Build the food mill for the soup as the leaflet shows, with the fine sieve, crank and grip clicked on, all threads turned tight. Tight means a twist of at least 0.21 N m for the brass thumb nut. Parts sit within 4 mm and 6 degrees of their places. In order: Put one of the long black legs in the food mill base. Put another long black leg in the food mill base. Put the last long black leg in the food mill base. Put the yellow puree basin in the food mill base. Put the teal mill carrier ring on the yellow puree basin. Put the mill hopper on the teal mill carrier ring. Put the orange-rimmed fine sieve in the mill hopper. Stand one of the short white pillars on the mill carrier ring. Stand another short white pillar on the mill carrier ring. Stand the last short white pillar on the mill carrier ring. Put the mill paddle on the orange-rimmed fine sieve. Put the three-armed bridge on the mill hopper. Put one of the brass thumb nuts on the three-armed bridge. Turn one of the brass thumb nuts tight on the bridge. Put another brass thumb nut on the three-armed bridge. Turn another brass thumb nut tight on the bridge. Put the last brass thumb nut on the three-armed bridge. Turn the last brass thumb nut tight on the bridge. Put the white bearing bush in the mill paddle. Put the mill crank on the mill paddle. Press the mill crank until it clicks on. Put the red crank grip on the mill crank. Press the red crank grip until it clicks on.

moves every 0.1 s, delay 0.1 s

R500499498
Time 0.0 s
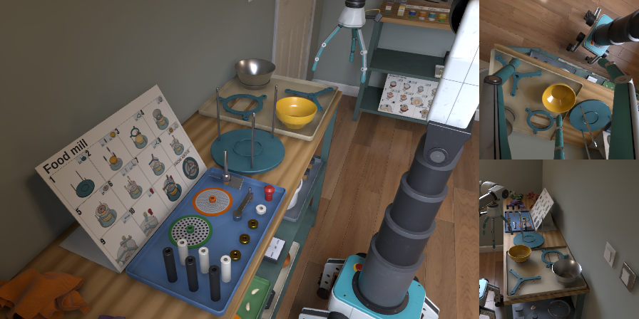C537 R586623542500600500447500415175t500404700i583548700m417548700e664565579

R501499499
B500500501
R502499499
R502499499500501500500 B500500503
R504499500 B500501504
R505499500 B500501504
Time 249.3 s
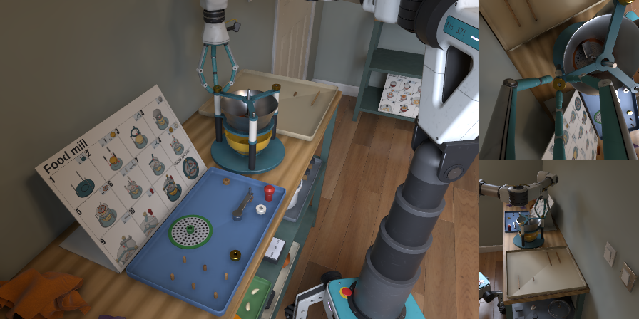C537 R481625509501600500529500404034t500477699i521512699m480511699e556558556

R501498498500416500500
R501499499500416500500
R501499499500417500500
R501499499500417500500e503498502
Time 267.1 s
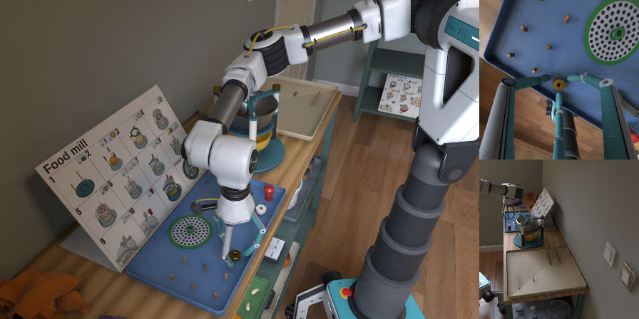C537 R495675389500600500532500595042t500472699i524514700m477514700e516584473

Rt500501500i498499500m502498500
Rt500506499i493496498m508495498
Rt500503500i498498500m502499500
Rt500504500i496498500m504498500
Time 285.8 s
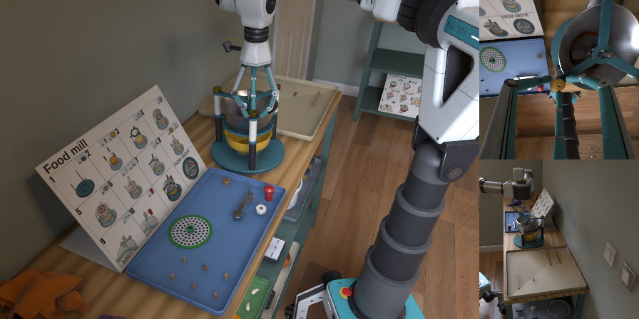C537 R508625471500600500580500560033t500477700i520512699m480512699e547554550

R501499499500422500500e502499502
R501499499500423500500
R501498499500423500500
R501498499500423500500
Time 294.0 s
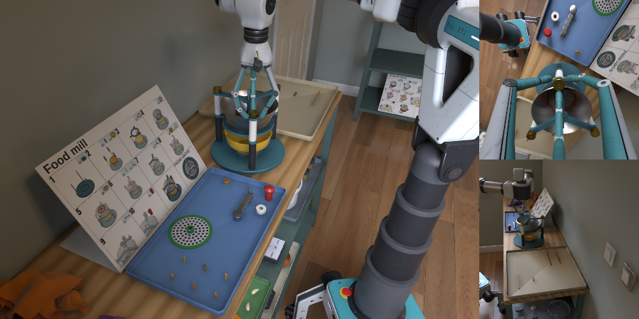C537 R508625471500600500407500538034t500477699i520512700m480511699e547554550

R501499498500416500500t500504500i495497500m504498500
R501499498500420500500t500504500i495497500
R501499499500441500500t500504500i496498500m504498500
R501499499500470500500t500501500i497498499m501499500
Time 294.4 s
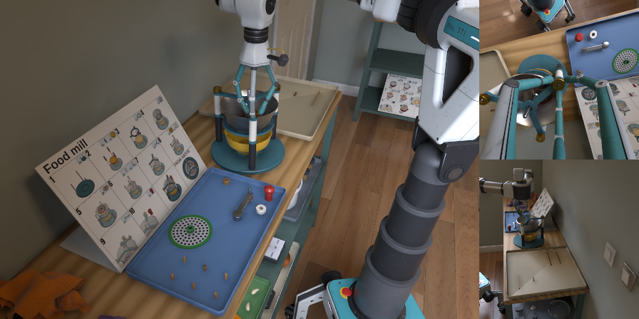C537 R508625471500600500412500452026t500480699i516509700m483510699e547554550

R501499499500510500500t500507498i490494496m509495497
R501499499500544500500t500512496i485490494m515493495
R501499499500567500500t500512496m515493495e502498501
R501499499500577500500i484493494m513492495
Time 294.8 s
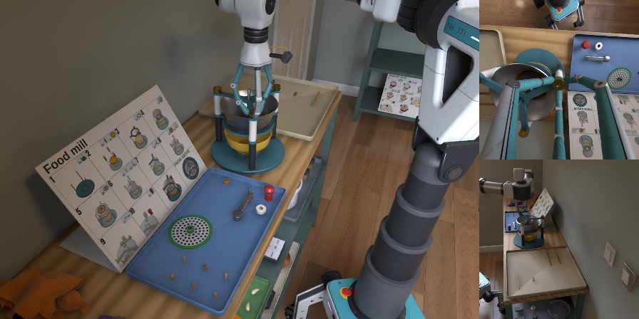C537 R508625471500600500417500444022t500482699i515507699m485509699e547555550

R501498499501581500500m512490495
R501498499501583500500i483494494
R501498499501583500500
R501499499500584501500e503499502
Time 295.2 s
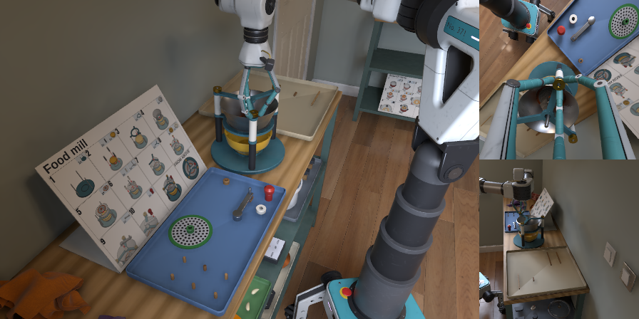C537 R508625471501600500403501524022t500482699i515507699m485509699e547554550

R502499499500584501500
R502498499500584501500
R502498499500583500500
R501498499500583500500e503499503
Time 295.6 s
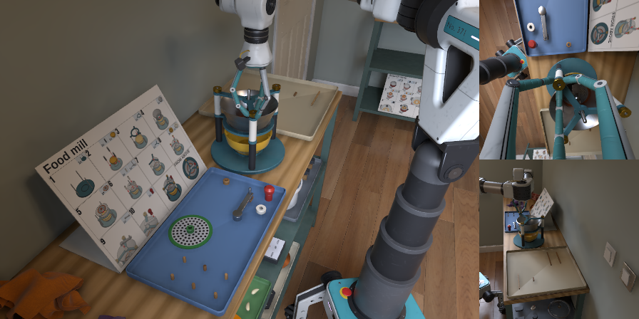C537 R507625471500600500459500591022t500482699i515507699m485509699e547554550

R501498499500583500500
R501498498500584500500
R501498498500584500500i483495495m512490495
R501499498500584500500e503500503
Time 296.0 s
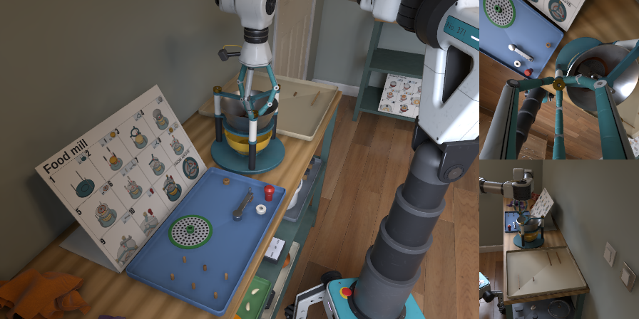C537 R507625471500600500545500589022t500482699i515507699m485509699e547554550

R502499498500583500500
R502498498500583500500
R502498498500584500500t500512496i481492492m515488493e502499501
R501498498500584500500t500513495i479490491m517487492
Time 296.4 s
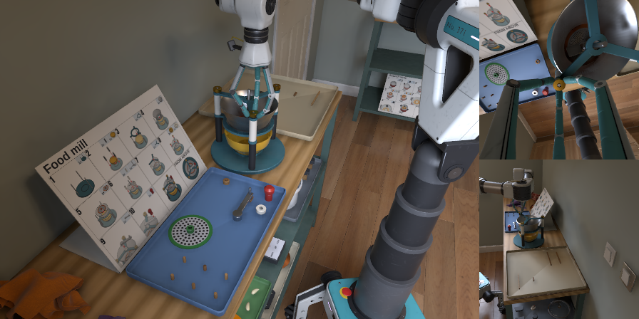C537 R507625471500600500598500520022t500483699i514509699m485509699e547554550

R501498498500584500500t500515495i477489490m519485491
R501498498500583500500i477490491
R501498498500583500500e502498502
R501498498500583500500
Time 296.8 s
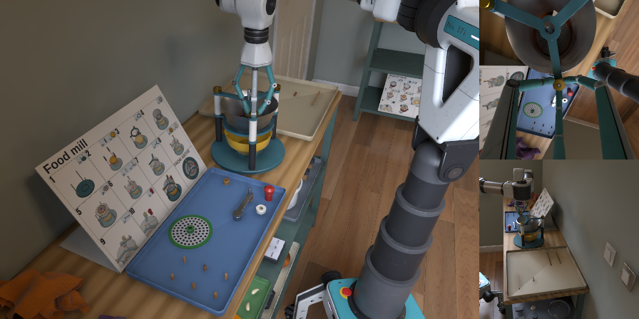C537 R508626471500600500577500436021t500483698i514508699m485509699e547554550

R500498498501584500500
R500498498500580500500
R500498498500559500500
R500498499500535500500
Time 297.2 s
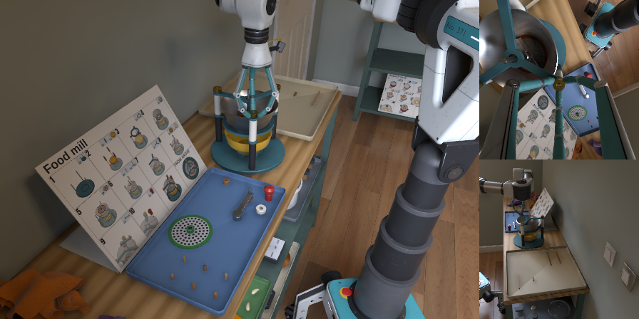C537 R508626471500600500499500400021t500483698i514508699m485508699e547554550

hold
hold
hold
hold
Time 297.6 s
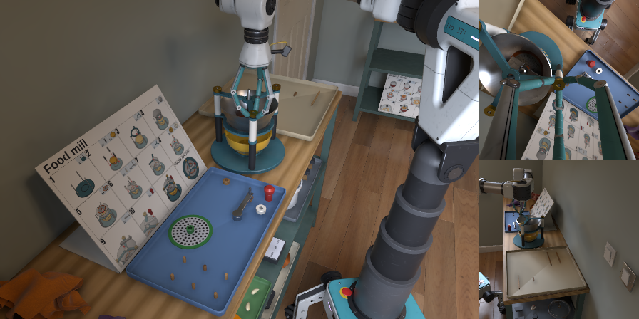C537 R508626471501600500469500405021t500483698i514508699m485508699e547554550

Rt500511497i483494494m515490494
Rt500504499i494498498m505496498
Rt500499500i501500500m499500500
Rt500499500i501501500m499500500
Rt500499500i501501500m498501500
Rt500498500i501501500m498501500
Rm498501500
hold
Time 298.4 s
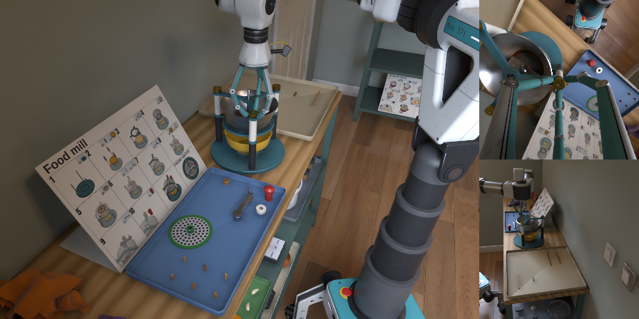C537 R507625471500600500469500405028t500479699i518509700m482510699e547554550

R502499499500496500500t500501500
R502499499500475500500
R502499499500451500500e503498503
R501499499500431501500t500499500i502502500m499501500
R501499499500422501500t500498500
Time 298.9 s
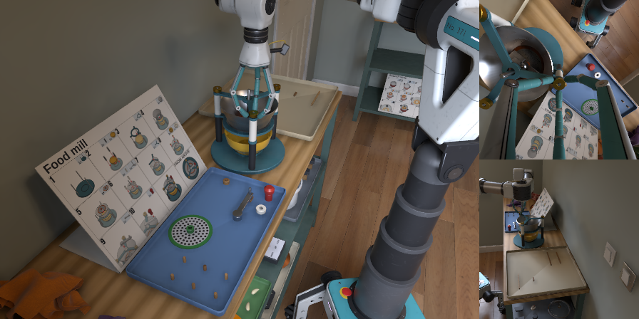C537 R508625471500600500489500401028t500480699i518509700m482510699e547554550

R501499498500418500500i502502500
R502499499500417500500t500498501m499501501e502499502
R501499498500417500500
R501499499500417501500
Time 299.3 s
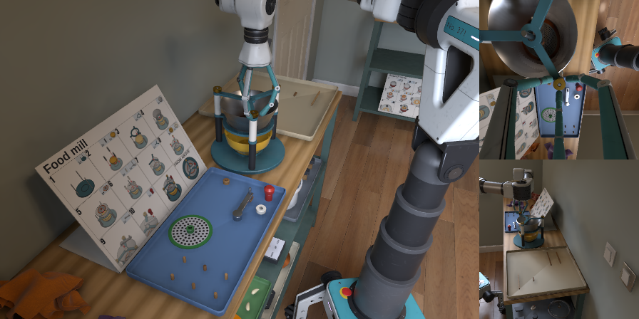C537 R508625471500600500567500426033t500477699i520511700m480511699e547554550

R502499499500417501500
R502499499500417500500
R501499499500417500500e503500503
R501498499500416500500
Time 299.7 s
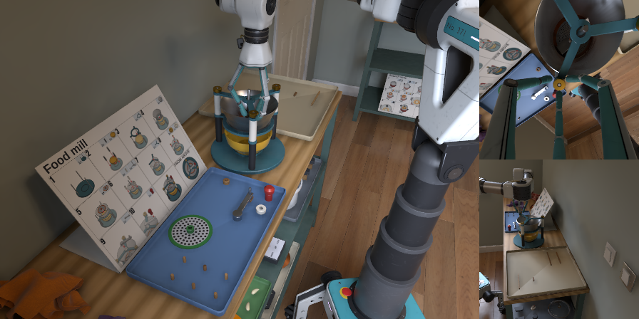C537 R508626471500600500600500506034t500476700i520511700m480512700e547554550

R501499499500416500500
R501498499500416501500
R501499499500417501500e503501502
R501499499500417500500
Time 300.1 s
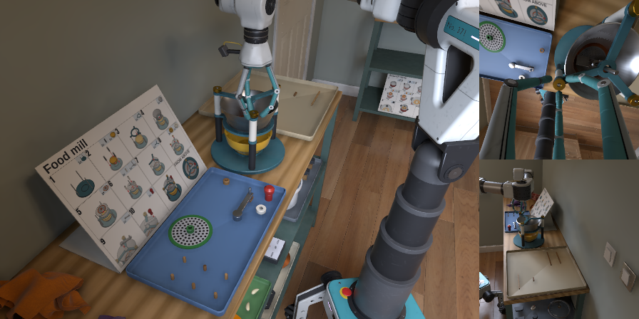C537 R507625471500600500557500582034t500476700i520511700m480512700e547554550

R502499499500417500500
R502499499500416500500e503499503
R502499499500416500500
R501499499500416500500
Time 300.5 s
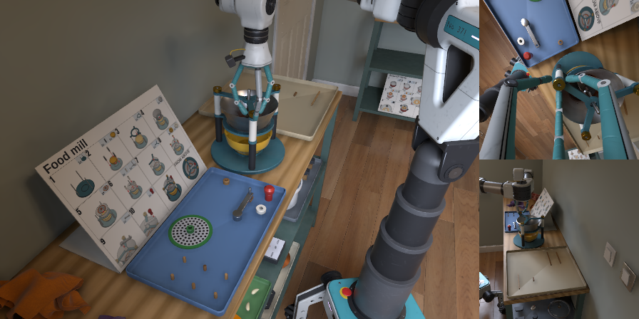C537 R507625471500600500472500596034t500476700i520511700m480512700e547554550

R501498499500417500500
R501498499500417500500e502500501
R501499499500417500500
R501499499500417500500t500504500i497498500m503498500
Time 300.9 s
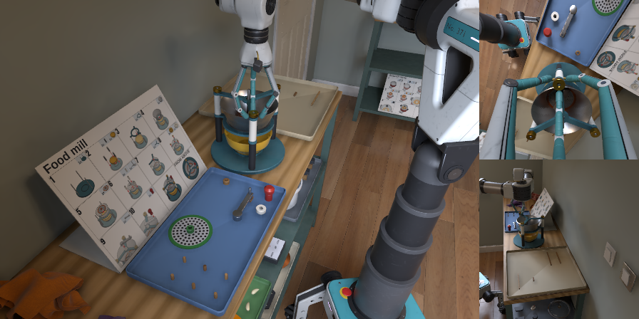C537 R508625471500600500407500538034t500476700i520511700m480512700e547554550

R501499498500416500500t500506500i495497500m505497500
R501499499500420500500t500506500m505497500e503499503
R502499499500441500500t500503499i498499499m503498499
R501499499500470500500t500509497i491495496m510494496
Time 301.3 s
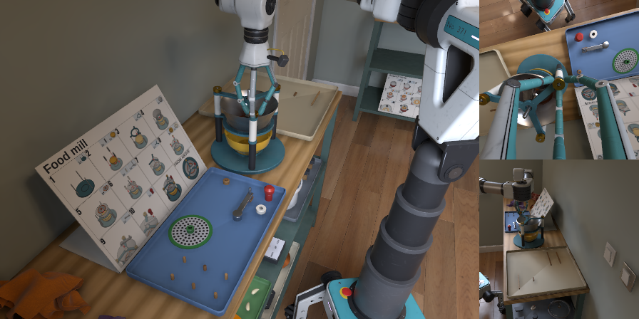C537 R508625471500600500412500452025t500481700i516509700m484509700e547555550

R501499499500508500500t500515495i483490493m518491493
R501498498500540500500t500512496i486490495m517493494
R501498498500561500500i486490495
R501498498500571500500t500512496i484491494m516493494
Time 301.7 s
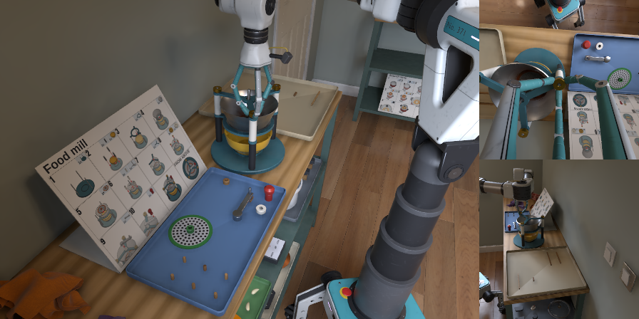C537 R508626471500600500418500443021t500483699i515509699m485508699e547554550

R501498498500575500500t500514495i481490493m518491493e503498503
R501498498500577500500t500516495i479489492m520490492
R501498498501577500500t500516494i478488491m521489491
R501498498501577500500
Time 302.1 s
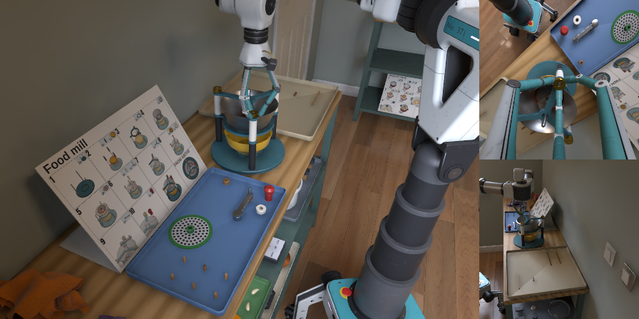C537 R508626471501600500401501516021t500483699i515508699m486508699e547554550

R500498498500577500500
R500498498500577501500e503499502
R500498498500577501500
R500498499500577501500
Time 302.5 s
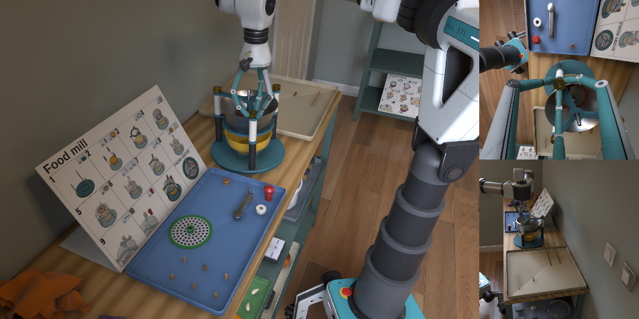C537 R508626471501600500445501584021t500484698i515509699m486508699e547555550

R500498499500577500500
R500498499500577500500t500515495i478487491m522490491
R500498499500577500500e503498503
R500498499501577500500
